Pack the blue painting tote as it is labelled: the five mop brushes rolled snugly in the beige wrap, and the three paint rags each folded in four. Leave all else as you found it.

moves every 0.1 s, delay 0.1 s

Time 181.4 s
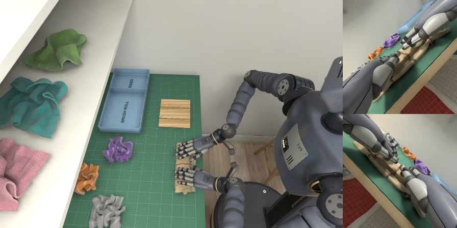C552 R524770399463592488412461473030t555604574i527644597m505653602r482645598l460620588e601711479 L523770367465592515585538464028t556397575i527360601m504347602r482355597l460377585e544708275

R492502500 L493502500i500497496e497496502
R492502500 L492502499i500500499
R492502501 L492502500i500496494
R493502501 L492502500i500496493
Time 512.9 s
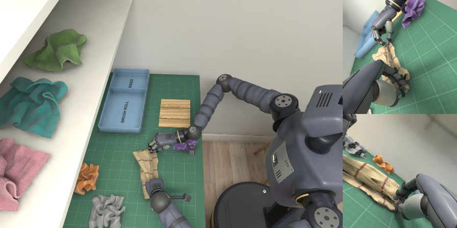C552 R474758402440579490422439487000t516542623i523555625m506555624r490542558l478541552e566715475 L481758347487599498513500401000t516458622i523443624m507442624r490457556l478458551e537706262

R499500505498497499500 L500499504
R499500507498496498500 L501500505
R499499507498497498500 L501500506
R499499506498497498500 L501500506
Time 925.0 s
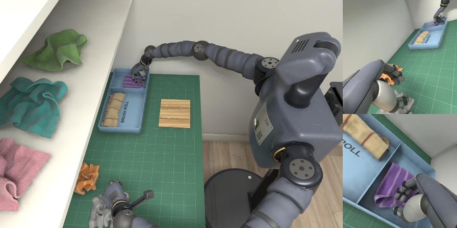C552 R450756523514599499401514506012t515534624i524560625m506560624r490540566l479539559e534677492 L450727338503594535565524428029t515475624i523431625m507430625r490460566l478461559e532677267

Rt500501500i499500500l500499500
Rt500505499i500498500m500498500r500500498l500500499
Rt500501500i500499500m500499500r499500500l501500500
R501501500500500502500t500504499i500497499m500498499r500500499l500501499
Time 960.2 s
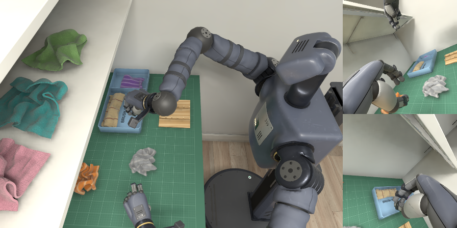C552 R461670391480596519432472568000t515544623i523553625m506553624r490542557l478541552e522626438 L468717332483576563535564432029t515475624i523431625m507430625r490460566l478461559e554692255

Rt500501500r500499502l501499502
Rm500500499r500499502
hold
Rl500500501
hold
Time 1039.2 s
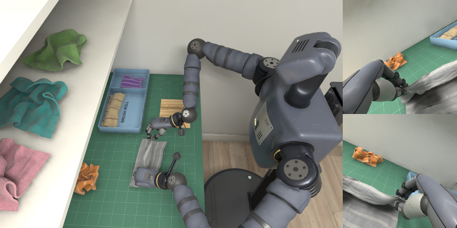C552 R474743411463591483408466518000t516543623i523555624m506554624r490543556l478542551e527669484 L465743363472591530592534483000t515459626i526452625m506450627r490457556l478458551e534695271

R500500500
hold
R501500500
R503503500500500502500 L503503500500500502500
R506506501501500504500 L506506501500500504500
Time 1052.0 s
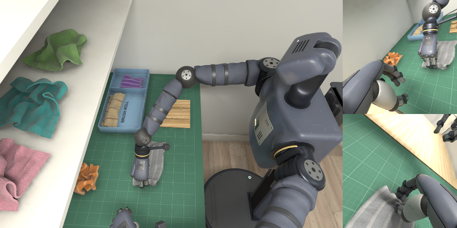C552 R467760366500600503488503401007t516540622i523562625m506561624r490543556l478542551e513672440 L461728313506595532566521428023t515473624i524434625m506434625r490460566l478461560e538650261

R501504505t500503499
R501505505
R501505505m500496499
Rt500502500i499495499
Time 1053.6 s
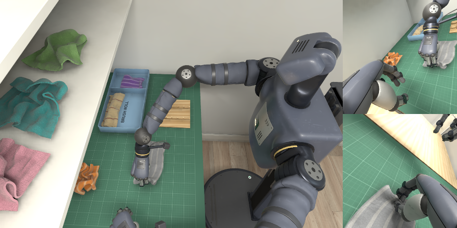C552 R467760367500600503488503401001t516542621i523558624m506559624r490543556l478542551e513672441 L461728313506595532566521428023t515473624i524434625m506434625r490460566l478461560e538650261

R501500503
R501499503
R501497502t501504499
R500496501
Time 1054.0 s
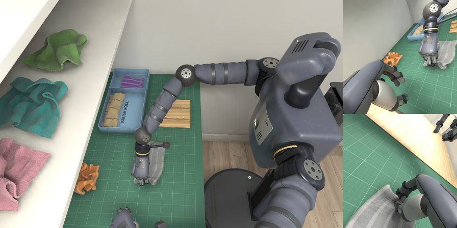C552 R468760367500600503488503401001t515542621i523557624m506558624r490543556l478542551e513672442 L461728313506595532566520428023t515473624i524434625m506434625r490460566l478461560e538650261

R500494500
R501492502501501500500
R501491503
R502490504501502500500e500493507
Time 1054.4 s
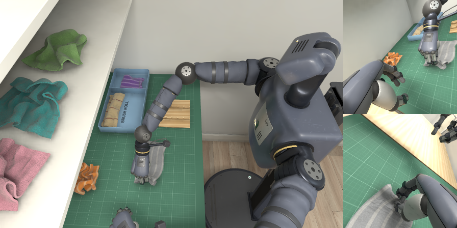C552 R468757368500600504487504401001t516542622i523557624m506558624r490543556l478542551e512669442 L461728313506595532566520428023t515473624i524434625m506434625r490460566l478461560e538650261

R502489504501502500500
R501489504501502500500
R501490503501501499500
R501489503501501499500
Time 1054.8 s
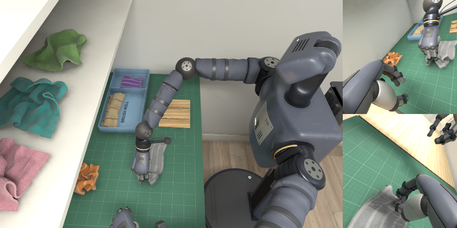C552 R468752370501600505485505401001t516542622i523557624m506558624r490543556l478542551e513665445 L461728313506595532566520428023t515473624i524434625m506434625r490460566l478461560e538650262

R502490503501502500500e500493505
R501494503
hold
hold
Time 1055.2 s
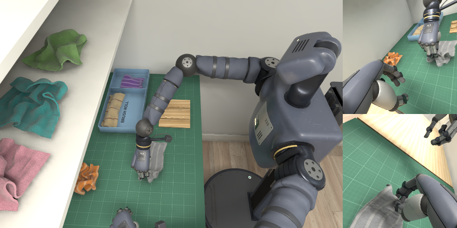C552 R469749371501600506483506402001t516542622i523557624m506557624r490543556l478542551e513662447 L461728313506595532566520428023t515473624i524434625m506434625r490460566l478461560e538650262

hold
hold
hold
hold
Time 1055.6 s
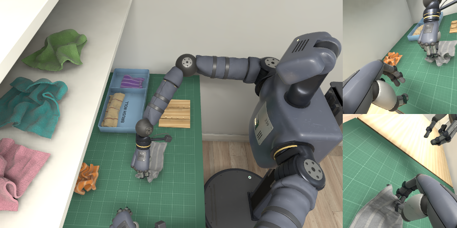C552 R469749371501600506483506402001t516542622i523557624m506557624r490543556l478542551e513662447 L461728313506595532566520428023t515473624i524434625m506434625r490460566l478461560e538650261

hold
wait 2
R501491505498502500500
R501481511495504501500
R500477514494505502500
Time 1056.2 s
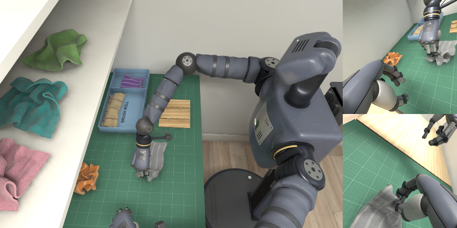C552 R469747372501600504481504402001t516542622i523557624m506557624r490543556l478542551e513661448 L461728313506595532566520428023t515473624i524434625m506434625r490460566l478461560e538650261

R501478514493505502500
R501479514493505501500
R500479514494505501500
R500478514494504502500
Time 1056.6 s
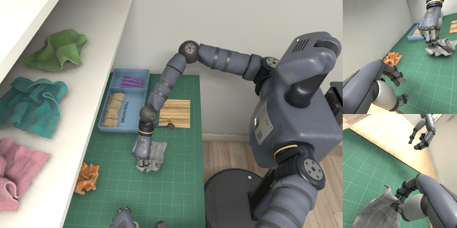C552 R469737378498600494473494404001t516542622i523557624m506557624r490543556l478542551e516655459 L461728313506595532566520428023t515473624i524434625m506434625r490460566l478461560e538650261

R500479514494505502500
R500479515493506502500
R500479516493507502500
R499478517494507502500
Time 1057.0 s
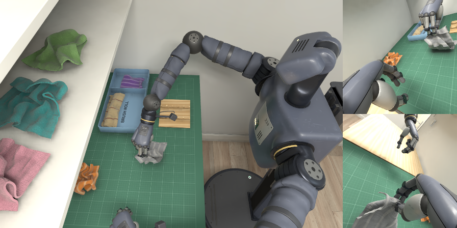C552 R469728384494599485466484407001t516542622i523557624m506557624r490543556l478542551e520650470 L461728313506595532566520428023t515473624i524434625m506434625r490460566l478461560e538650261

R499479518494507503500
R499479518494508503500
R500479518494508503500
R500479517494508503500
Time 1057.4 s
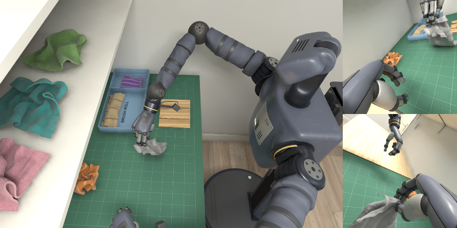C552 R468718391487597477456474414001t515542622i523557624m506557624r490543556l478542551e526645479 L461728313506595532566520428023t515473624i524434625m506434625r490460566l478461560e538650261

R499480517494508503500
R499480517494508503500
R499480517494509503500
R498481515495510503500
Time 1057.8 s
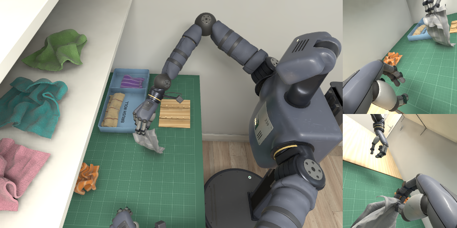C552 R468709398479593470448464423001t515542622i523557624m506557624r490543556l478542551e533639487 L461728313506595532566520428023t515473624i524434625m506434625r490460566l478461560e538650261

R498482513497511503500
R498482512497512503500
R498482513497512503500e513473494
R498483514498512503500e513478496
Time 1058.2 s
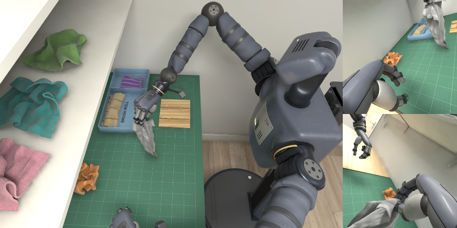C552 R466701404470590469438457435000t515542622i523557624m506557624r490543556l478542551e539628486 L461728313506595532566520428023t515473624i524434625m506434625r490460566l478461560e538650262

R497483514498512503500e512484499
R497483514497512503500e512490504
R497484513497513502500e511494506
R496488511498513501500e507494502
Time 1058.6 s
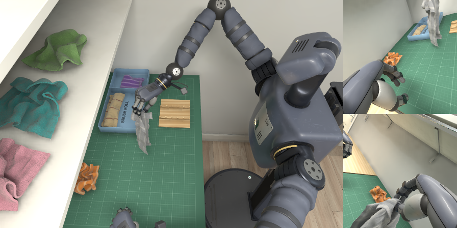C552 R465694410460587472429451449000t515542622i523557624m506557624r490543556l478542551e545621487 L461728313506595532566520428023t515473624i524434625m506434625r490460566l478461560e538650261

R496493509500513500500e503493497
R495496508500513500500e501492493
R495497508500513500500e500492491
R496497508501513499500e499493492
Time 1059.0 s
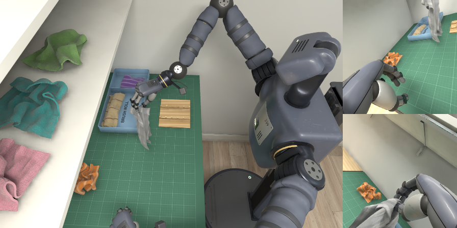C552 R463691415455587479421450465000t515542622i523557624m506557624r490543556l478542551e547618486 L461728313506595532566520428023t515473624i524434625m506434625r490460566l478461560e538650261

R495497508501513499500e497495493
R495498508500513499500e496498494
R495498508500513499500m500497499e496500495
R495498507500513500500e495502496
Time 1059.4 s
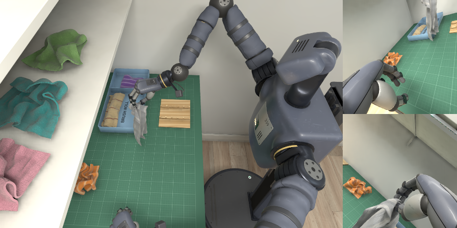C552 R460690419453588489414452481000t515542622i523557624m506557624r490543556l478542551e546616483 L461728313506595532566520428023t515473624i524434625m506434625r490460566l478461560e538650261

R494498507501513500500e493504497
R494498508501513499500e493505497
R495498508500512499500e493505498
R497499504500507500500i500497500e495504499
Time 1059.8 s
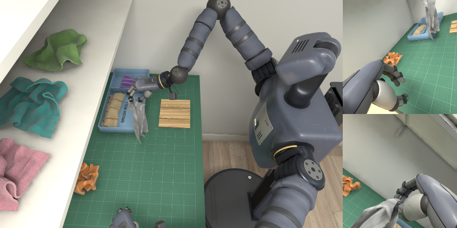C552 R458689423453588499412453497000t515542622i523557624m506557624r490543556l478542551e543618482 L461728313506595532566520428023t515473624i524434625m506434625r490460566l478461560e538650261

hold
R501499500500501500500t501505499
R501499500i500496499m500497499
Rm500496499
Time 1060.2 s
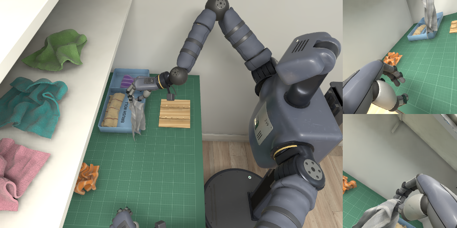C552 R458689423453588501412453502000t515541622i523557625m506557624r490543556l478542551e542619481 L461728313506595532566520428023t515473624i524434625m506434625r490460566l478461560e538650261

Rt501507498
Ri499496499m499495498
hold
hold
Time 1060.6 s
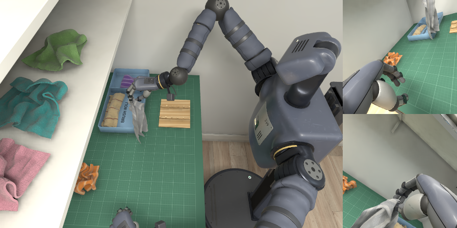C552 R458689423453588501412453502000t515541623i524556625m506557625r490543556l478542551e542619481 L461728313506595532566520428023t515473624i524434625m506434625r490460566l478461560e538650261

Rm500495498
hold
hold
hold
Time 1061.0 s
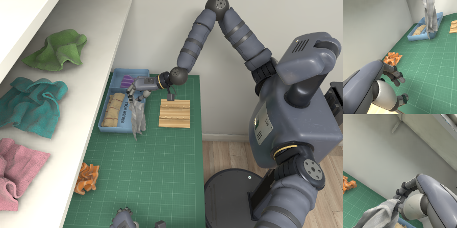C552 R458689423453588501412453502000t515541623i523556625m506557625r490543556l478542551e542619481 L461728313506595532566520428023t515473624i524434625m506434625r490460566l478461560e538650261

Ri499495498
hold
hold
hold
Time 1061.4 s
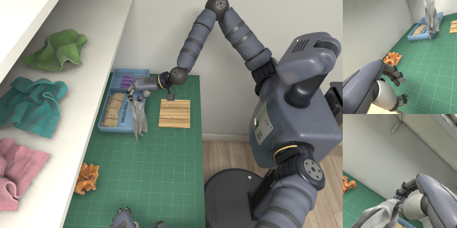C552 R458689423453588501412453502000t515541623i523556625m507557625r490543556l478542551e542619481 L461728313506595532566520428023t515473624i524434625m506434625r490460566l478461560e538650261

hold
hold
hold
hold
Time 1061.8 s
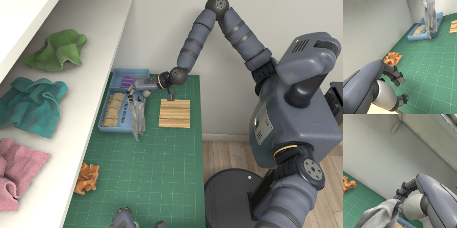C552 R458689423453588501412453502000t515541623i523556625m507557625r490543556l478542551e542619481 L461728313506595532566520428023t515473624i524434625m506434625r490460566l478461560e538650261

hold
hold
hold
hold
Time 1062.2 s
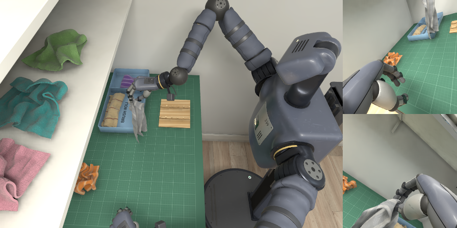C552 R458689423453588501412453502000t515541623i523556625m507557625r490543556l478542551e542619481 L461728313506595532566520428023t515473624i524434625m506434625r490460566l478461560e538650261

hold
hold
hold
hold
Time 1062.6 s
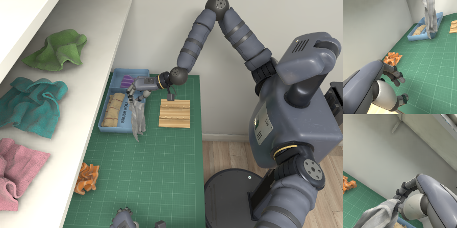C552 R458689423453588501412453502000t515541623i523556625m507557625r490543556l478542551e542619481 L461728313506595532566520428023t515473624i524434625m506434625r490460566l478461560e538650261

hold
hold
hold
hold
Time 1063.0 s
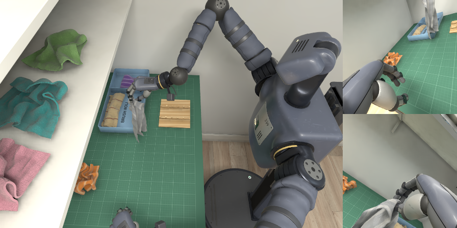C552 R458689423453588501412453502000t515541623i523556625m507557625r490543556l478542551e542619481 L461728313506595532566520428023t515473624i524434625m506434625r490460566l478461560e538650261

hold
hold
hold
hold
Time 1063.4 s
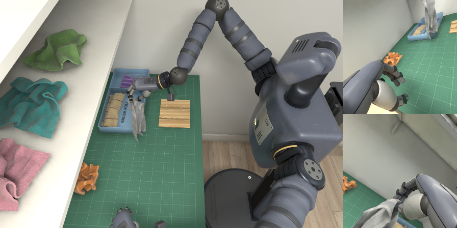C552 R458689423453588501412453502000t515541623i523556625m507557625r490543556l478542551e542619481 L461728313506595532566520428023t515473624i524434625m506434625r490460566l478461560e538650261

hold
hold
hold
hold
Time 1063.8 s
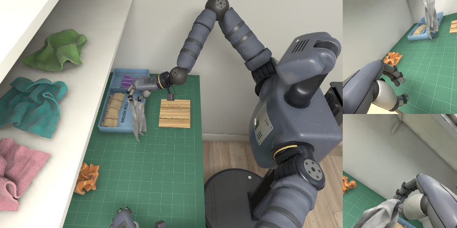C552 R458689423453588501412453502000t515541623i523556625m507557625r490543556l478542551e542619481 L461728313506595532566520428023t515473624i524434625m506434625r490460566l478461560e538650261

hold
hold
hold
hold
R506500493500498500500e499505503
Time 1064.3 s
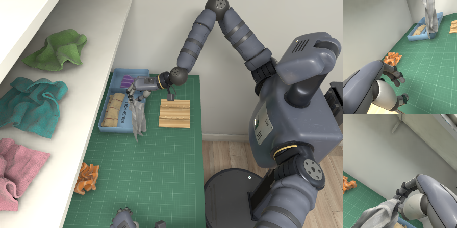C552 R458689423453588501412453502000t515541623i523556625m507557625r490543556l478542551e542619481 L461728313506595532566520428023t515473624i524434625m506434625r490460566l478461560e538650261

R512501486500497500500e496510505
R514501483500497500500e494512505
R514501483500497500500e494513504
R514502483500497500500e494513504
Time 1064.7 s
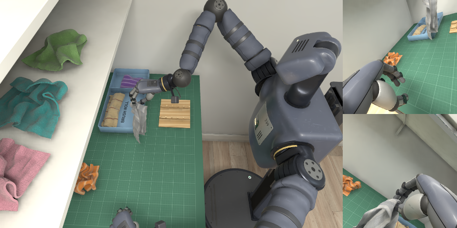C552 R462689418453588499412453499000t515541623i523556625m507557625r490543556l478542551e540622483 L461728313506595532566520428023t515473624i524434625m506434625r490460566l478461560e538650261

R514501483500497500500e493512502
R514500483500497500500e494506498
R515501483500497500500
R515501482500497500500
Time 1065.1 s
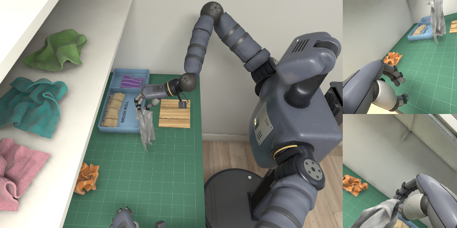C552 R468689411453588497412453495000t515541623i523556625m507557625r490543556l478542551e538626484 L461728313506595532566520428023t515473624i524434625m506434625r490460566l478461560e538650261

R514502482500497500500
R514503484500497500500
R514504484500496499500
R512504487e496497491
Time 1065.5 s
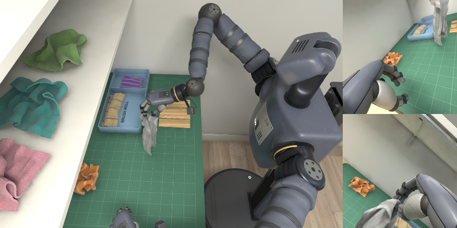C552 R474690403453588495412453491000t515541623i523556625m507557625r490543556l478542551e535626480 L461728313506595532566520428023t515473624i524434625m506434625r490460566l478461560e538650261

R511505490500498499500e496497491
R510506492
R508507493500499499500
R508508493500499499500
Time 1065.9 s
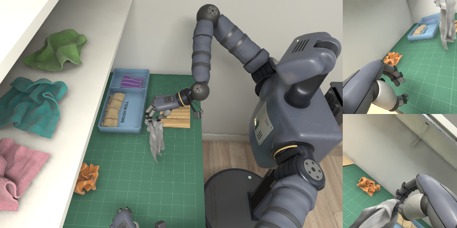C552 R479692398454589494412454488000t515541623i523556625m507557625r490543556l478542551e533625476 L461728313506595532566520428023t515473624i524434625m506434625r490460566l478461560e538650261

R508508494500498498500
R506509495
R504510495500499499500
R501510497
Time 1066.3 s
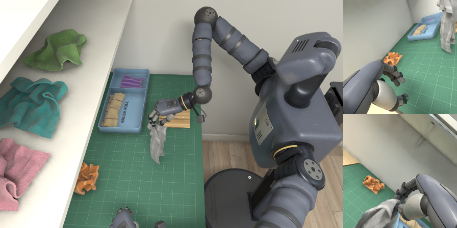C552 R482696396456590493411456486000t515541623i523556625m507557625r490543556l478542551e531627474 L461728313506595532566520428023t515473624i524434625m506434625r490460566l478461560e538650261

R498510499
R496509500e496504496
R496509500
R496509500
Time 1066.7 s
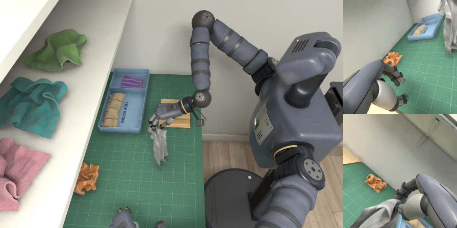C552 R481701395457590493411456486000t515541623i523556625m507557625r490543556l478542551e529630473 L461728313506595532566520428023t515473624i524434625m506434625r490460566l478461560e538650261

R495508501
R493507501
R492507501500501501500
R492507500
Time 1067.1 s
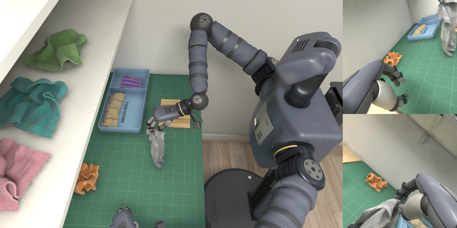C552 R479704395457590493411456486000t515541623i523556625m507557625r490543556l478542551e527632473 L461728313506595532566520428023t515473624i524434625m506434625r490460566l478461560e538650261

R491507500500501501500
R491507500500501501500
R491506501500501501500e497504496
R491506501e498503497
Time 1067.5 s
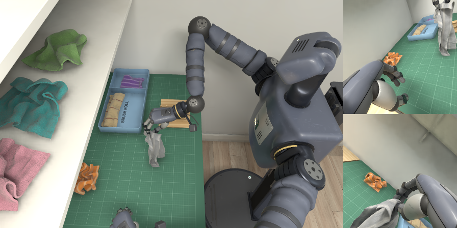C552 R475707395456589494412455487000t515541623i523556625m507557625r490543556l478542551e525635471 L461728313506595532566520428023t515473624i524434625m506434625r490460566l478461560e538650261

R492506500500501501500e497505498
R492506500e496507497
R491506500499501501500e497504499
R491506501
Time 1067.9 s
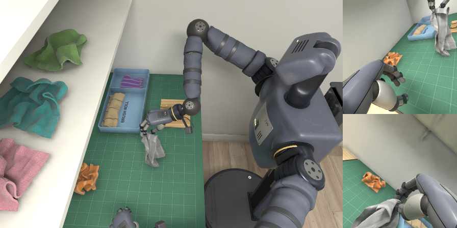C552 R471710395454589494412454488000t515541623i523556625m507557625r490543556l478542551e524638470 L461728313506595532566520428023t515473624i524434625m506434625r490460566l478461560e538650261

R492507501500500501500
R491507500500501501500
R491506500
R491506500500501501500
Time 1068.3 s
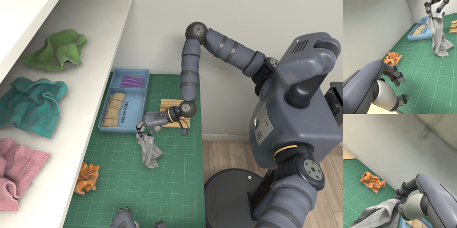C552 R467713395453588494412453489000t515541623i523556625m507557625r490543556l478542551e522640469 L461728313506595532566520428023t515473624i524434625m506434625r490460566l478461560e538650261

R492507501500502501500
R492507501
R491506500500501501500
R491507500500501501500
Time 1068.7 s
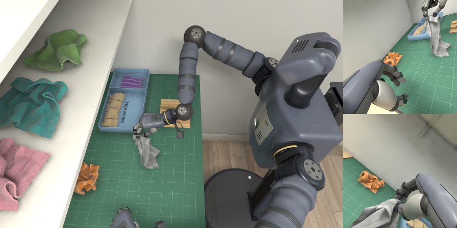C552 R463716396452588495413452491000t515541623i523556625m507557625r490543556l478542551e521643468 L461728313506595532566520428023t515473624i524434625m506434625r490460566l478461560e538650261

R492506500500501501500
R492506501500501501500
R491507501500502501500
R491507500e497512500
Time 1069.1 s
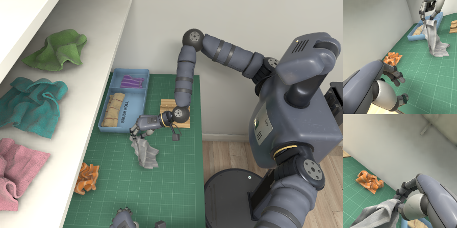C552 R459719396451587496413451492000t515541623i523556625m507557625r490543556l478542551e520646467 L461728313506595532566520428023t515473624i524434625m506434625r490460566l478461560e538650261

R492506500e498514502
R492506501500501501500
R492506501500502501500
R495504500
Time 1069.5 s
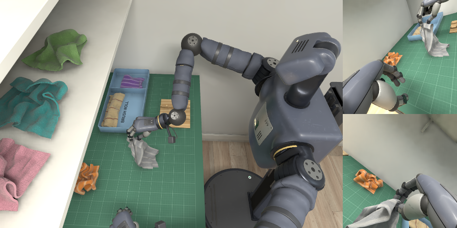C552 R456722396450587497413450494000t515541623i523556625m507557625r490543556l478542551e519651466 L461728313506595532566520428023t515473624i524434625m506434625r490460566l478461560e538650261

hold
hold
hold
hold
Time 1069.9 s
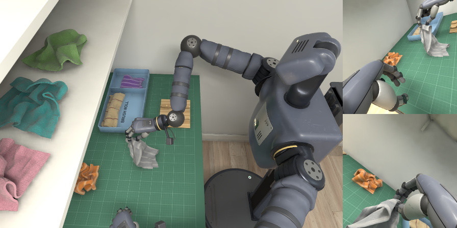C552 R454723396450587498414450495000t515541623i523556625m507557625r490543556l478542551e518652466 L461728313506595532566520428023t515473624i524434625m506434625r490460566l478461560e538650261

hold
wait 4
R496502501500502499500 L502502507500501500500t501497500m500501500
R493505501499504499500 L504503514500502500500t501492498i500503499m500503499r500500499l501500499e500505499
R491507501499505499500 L504504518t501496500i500501500m500502500r500500501l501500500e499508499
